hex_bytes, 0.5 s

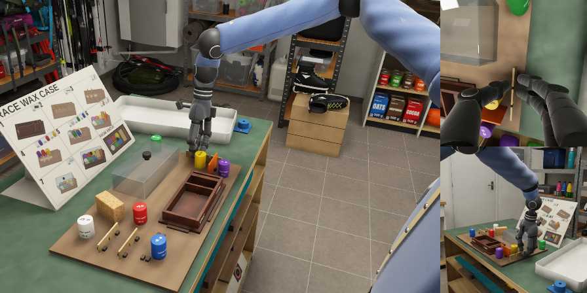R -41 642 1062, -7 98 -20, 31 21 93, 13, tips 0 -18 177, 15 17 178, -15 17 178. Camera 687, 3 51 86, 100 -6 0

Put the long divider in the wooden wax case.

823824815800800800E9F800800800800800800800800800
